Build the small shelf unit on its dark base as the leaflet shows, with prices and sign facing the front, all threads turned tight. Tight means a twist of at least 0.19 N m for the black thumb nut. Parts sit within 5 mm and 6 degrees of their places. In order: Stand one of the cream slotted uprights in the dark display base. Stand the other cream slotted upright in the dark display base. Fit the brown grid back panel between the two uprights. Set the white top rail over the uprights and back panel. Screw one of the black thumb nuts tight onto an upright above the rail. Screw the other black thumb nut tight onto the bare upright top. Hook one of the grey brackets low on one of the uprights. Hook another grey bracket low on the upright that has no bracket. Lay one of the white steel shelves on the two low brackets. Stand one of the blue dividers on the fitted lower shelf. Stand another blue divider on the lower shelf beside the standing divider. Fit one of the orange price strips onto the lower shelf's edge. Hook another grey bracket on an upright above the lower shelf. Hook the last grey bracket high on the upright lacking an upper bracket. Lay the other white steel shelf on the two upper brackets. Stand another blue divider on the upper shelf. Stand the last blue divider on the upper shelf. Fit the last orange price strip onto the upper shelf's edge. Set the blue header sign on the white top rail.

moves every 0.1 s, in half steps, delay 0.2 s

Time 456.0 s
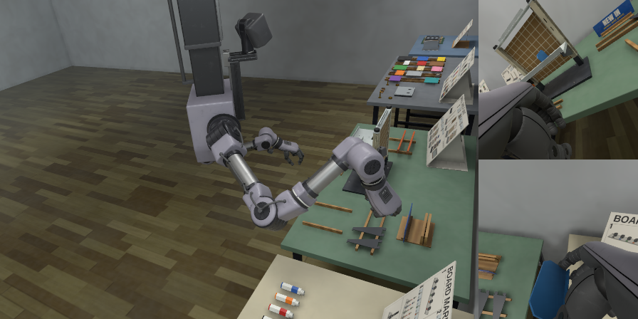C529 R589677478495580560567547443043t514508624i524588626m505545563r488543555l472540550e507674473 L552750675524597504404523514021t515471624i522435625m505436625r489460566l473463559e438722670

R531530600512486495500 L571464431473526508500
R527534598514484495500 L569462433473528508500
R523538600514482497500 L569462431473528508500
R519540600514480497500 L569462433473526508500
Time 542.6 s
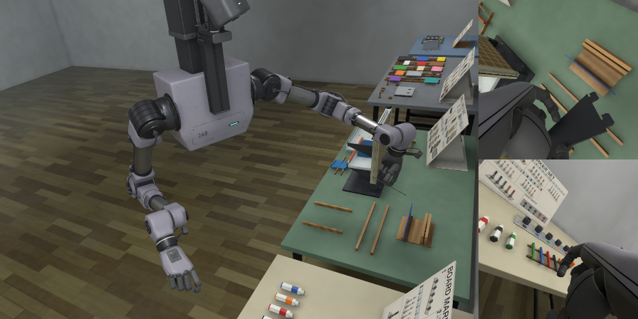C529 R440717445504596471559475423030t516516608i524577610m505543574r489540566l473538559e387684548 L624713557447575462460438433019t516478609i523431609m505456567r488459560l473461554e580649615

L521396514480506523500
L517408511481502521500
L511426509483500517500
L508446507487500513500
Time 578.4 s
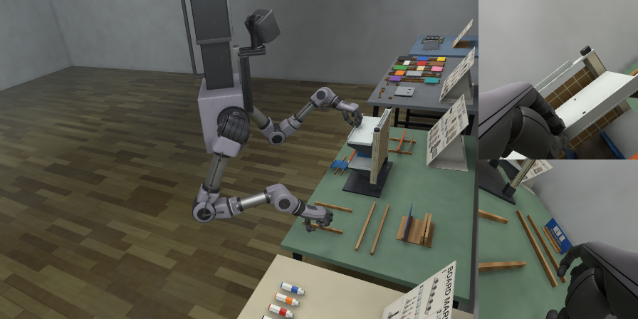C529 R559752543527596489596475513030t516516608i524577610m505543574r489540566l473538559e443720550 L627704676533592479422539549000t515461623i521449626m505449625r488457556l472460551e527713690

L504510498
L502510498
L502508500
L500506500
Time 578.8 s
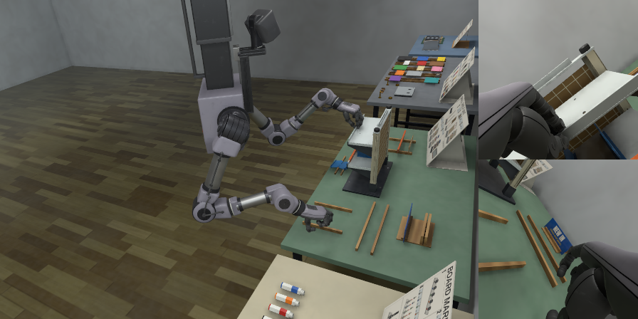C529 R559752543527596489596475513030t516516608i524577610m505543574r489540566l473538559e443720550 L628706675533592479422539549000t515461623i521449626m505449625r488457556l472460551e527714689

L500504500
hold
hold
L502502500500500500500t504478491i499515493m500509495
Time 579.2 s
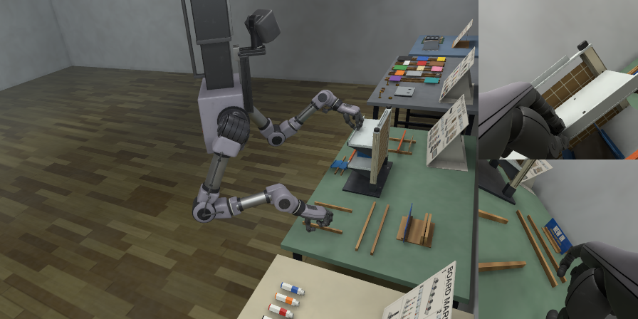C529 R559752543527596489596475513030t516516608i524577610m505543574r489540566l473538559e443720550 L628708675533592479422539549000t515461623i521449626m505449625r488457556l472460551e526714689

Lt501492497i500505498m500503498
Lt500501500i500499500m500499500
hold
Li500499500m500499500
Lt500500499i500499500m500499500
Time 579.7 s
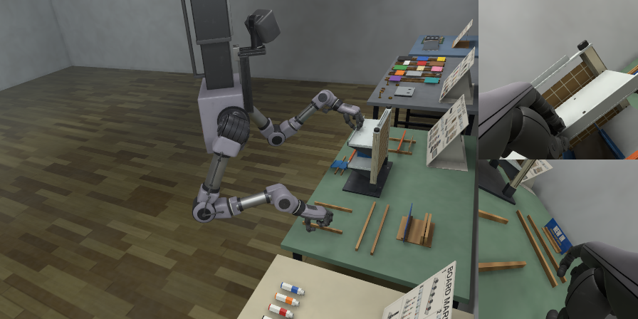C529 R559752543527596489596475513030t516516608i524577610m505543574r489540566l473538559e443720550 L628708675533592479422539549000t515463624i521448626m505448625r488457556l472460551e526714688

L500500500t500502500i500497500m500497500
Lt500507500i501491500m500492500r500501503l500501502
Lt500511501i501489500m500489500r500501505l500501504
Li501489500m500490500r500501505l500501505
Lt500504500r500501506l500501505
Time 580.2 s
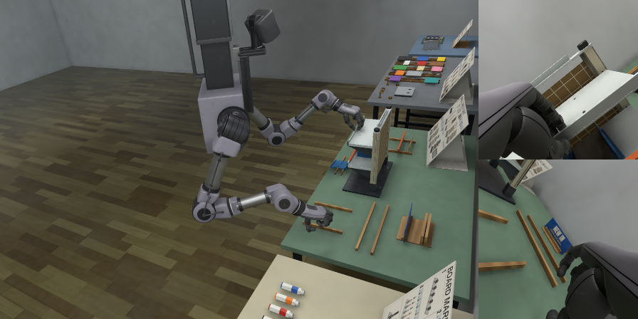C529 R559752543527596489596475513030t516516608i524577610m505543574r489540566l473538559e443720550 L628708675533592479422539549011t515468624i521442626m505442625r488458557l472461552e526714689

Lm500497500r500501505l500501504
Lt500498500r500501504l500501503
L498494500i500500499l500501502
L496488502
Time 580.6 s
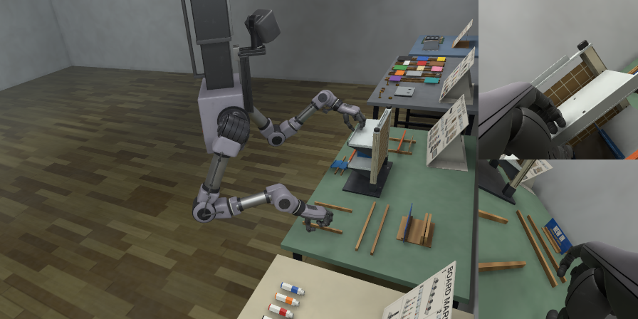C529 R559752543527596489596475513030t516516608i524577610m505543574r489540566l473538559e443720550 L628708675533592479422539549026t515474624i522433626m505434625r489459564l473462558e526714689

L492476505
L489468507
L487468507
L489474507
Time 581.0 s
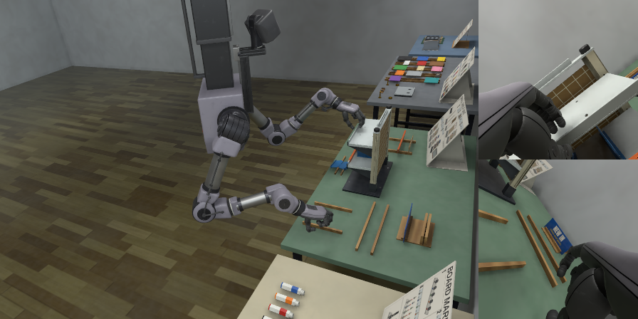C529 R559752543527596489596475513030t516516608i524577610m505543574r489540566l473538559e443720550 L627704676533592479422539549024t515473624i522433625m505434625r489460566l473463559e526714689

L494486504
hold
hold
L500500500
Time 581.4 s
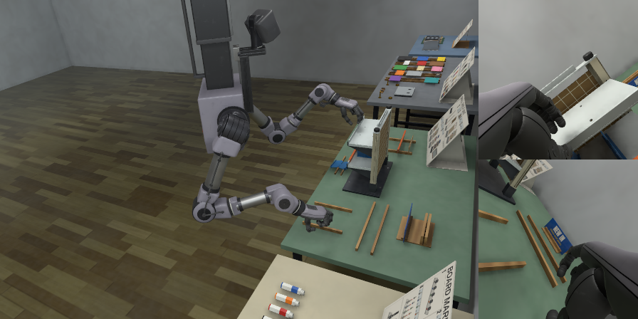C529 R559752543527596489596475513030t516516608i524577610m505543574r489540566l473538559e443720550 L625700677533592479422539549024t515472624i522433625m505434625r489460566l473463559e527713692

Lt499504501i500495502m500503498
Lt499516502i501482503m500516486
Lt500528501i503472501m500521469
Lt501532498i503472498m500518460
Lt501525497i502480497m500507469
Lm500500482
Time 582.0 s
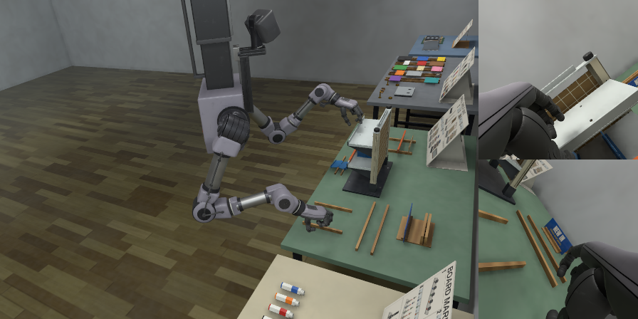C529 R559752543527596489596475513030t516516608i524577610m505543574r489540566l473538559e443720550 L625700677533592479422539549040t515488626i524416628m505450609r489460566l473463559e527713692

Lm500499492
Li500499500m500500496
L500500502t500495501i500501500
L491498507498494502500i500505501
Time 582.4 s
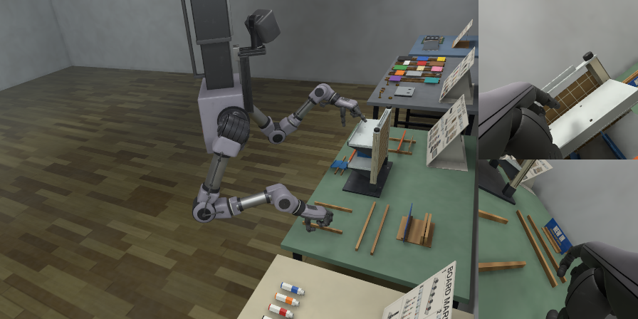C529 R559752543527596489596475513030t516516608i524577610m505543574r489540566l473538559e443720550 L625700677533592479422539549072t515512623i526395625m505456576r489460566l473463559e527713692

L483498515494486502500t500491502i500504501m500500499
L472500522490480503500t499499500i500498499m500499500
L466504528488474503500t500499501m500499500
L464514534488468505500t500496501i500499500m500500499r500500499l500500499
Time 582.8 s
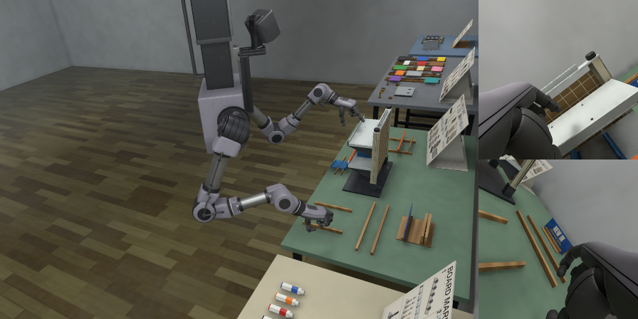C529 R559752543527596489596475513030t516516608i524577610m505543574r489540566l473538559e443720550 L624700679533592479420539545062t516507624i525403627m505457574r489460566l473463559e525714693

L464522534485466507500t500501500i500497499m500501500r500500501l500500501
L468532532483466507500r500500501l500500501
L472538530483466507500
L478546529483466509500
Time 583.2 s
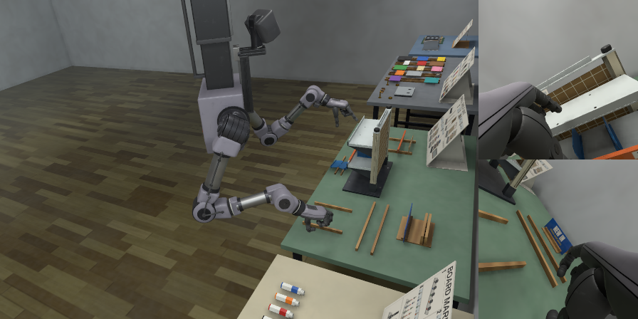C529 R559752543527596489596475513030t516516608i524577610m505543574r489540566l473538559e443720550 L616702685535591478411539522060t515504625i525403627m505456574r489460565l473463559e515718698

L480552527483466509500
L484558525483466509500
L486560523483468507500
L488564523483468507500
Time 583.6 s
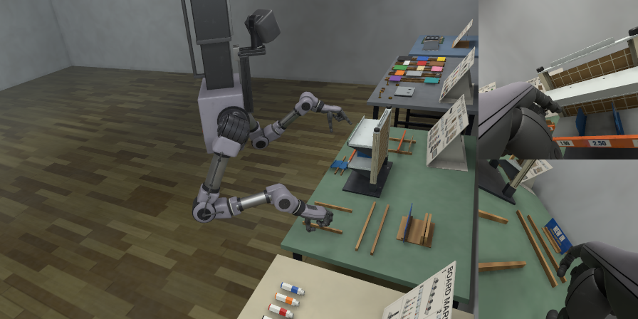C529 R559752543527596489596475513030t516516608i524577610m505543574r489540566l473538559e443720550 L611711691535590475406535494062t515507625i525404627m505457574r489460566l473463560e504722698

L490568521483466509500
L491570519483466509500
L493570518483466509500
L491570519483466507500
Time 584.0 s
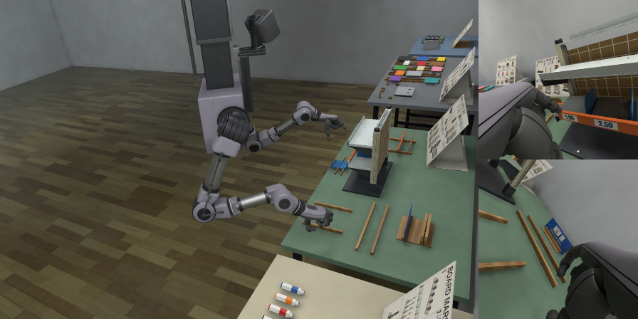C529 R559752544527596489596475513030t516516608i524577610m505543574r489540566l473538559e443720550 L609725696536589472409527468062t515507625i525404627m505457574r489460566l473463560e496725695

L491572519483466507500
L491574517483466507500
L491572517483466507500
L489572517485466507500
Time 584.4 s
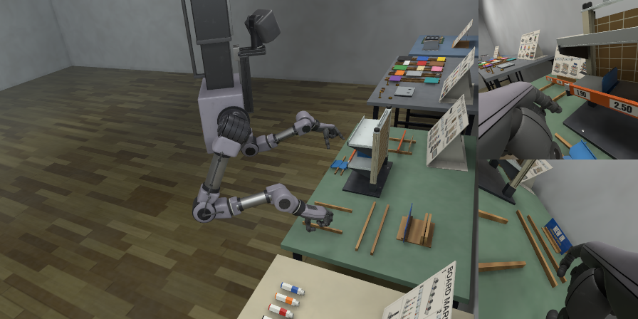C529 R559752543527596489596475513030t516516608i524577610m505543574r489540566l473538559e443720550 L607740700538587470419516444062t515507624i525404627m505457574r489460566l473463560e491727690

L487570517485466507500
L487566515485468507500
L489560513485470507500
L491548511490476505500
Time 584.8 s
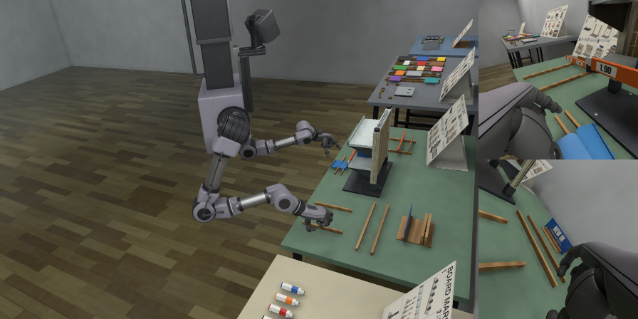C529 R559752543527596489596475513030t516516608i524577610m505543574r489540566l473538559e443720550 L605755704542586470435504424062t515507624i525404627m505457574r489460566l473463560e489728686

L493534508494484504500
L496518504496492502500
hold
hold
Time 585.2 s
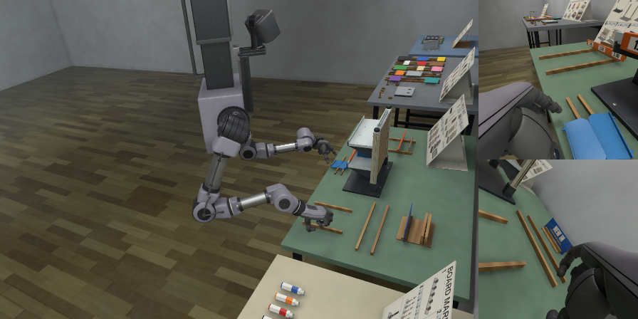C529 R559752543527596489596475513030t516516608i524577610m505543574r489540566l473538559e443720550 L603766706544585470450495414062t515507624i525404627m505457574r489460566l473463560e488728684

hold
hold
L502504498
L504510498502500500500
L506514496
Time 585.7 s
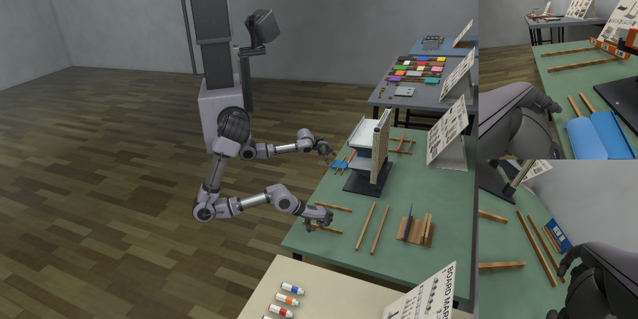C529 R559752543527596489596475513030t516516608i524577610m505543574r489540566l473538559e443720550 L602766706544585470451494413062t515507624i525404627m505457574r489460566l473463560e488728684

L508516495
L509516493
L509518493
L508516495
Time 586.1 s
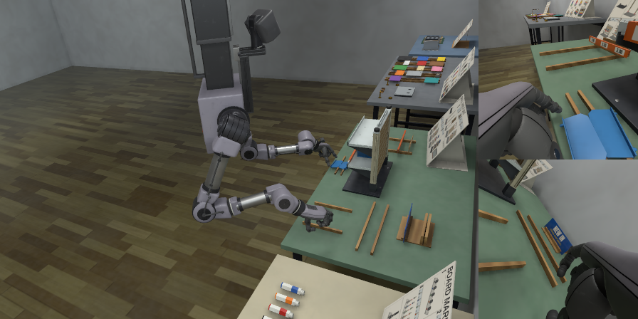C529 R559752543527596489596475513030t516516608i524577610m505543574r489540566l473538559e443720550 L604769706544585470451495413062t515507624i525404627m505457574r489460566l473463560e490728683

L506514496
L506510496
L504508496
L502504498
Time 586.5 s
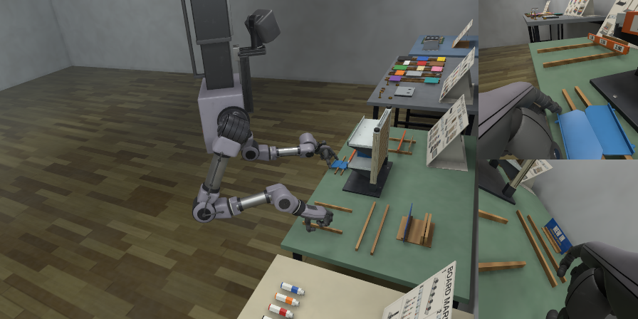C529 R559752543527596489596475513030t516516608i524577610m505543574r489540566l473538559e443720550 L606773705544585470451495413062t515507624i525404627m505457574r489460566l473463560e492728681

hold
hold
Lt500499500i501495499
Lt500496500i500498499
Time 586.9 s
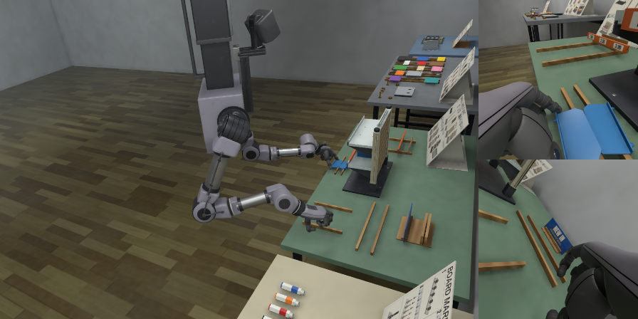C529 R559752543527596489596475513030t516516608i524577610m505543574r489540566l473538559e443720550 L606773704544585470451495413062t515507624i525404627m505457574r489460566l473463560e492728681

Lt500496500i500499499
Lt500496500i500502499
Lt500496500i500503500
Lt500496500i500504500
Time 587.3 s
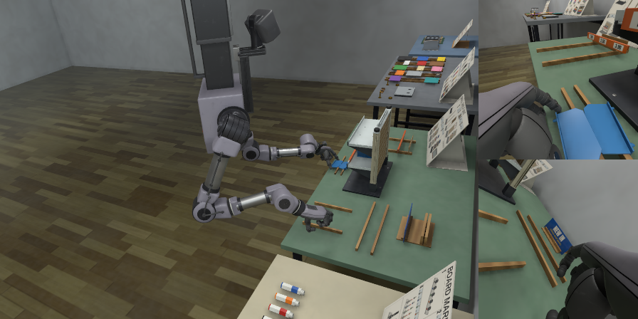C529 R559752543527596489596475513030t516516608i524577610m505543574r489540566l473538559e443720550 L606773704544585470451495413059t515503625i525402626m505457574r489460566l473463560e492728681

Lt500497500i500504500
Lt500497500i500503500
Lt500501500i500499500
Lt500493501i500506501m500500499r500500499l500500499
Lt500485501i499515501m500500497r500500497l500500497
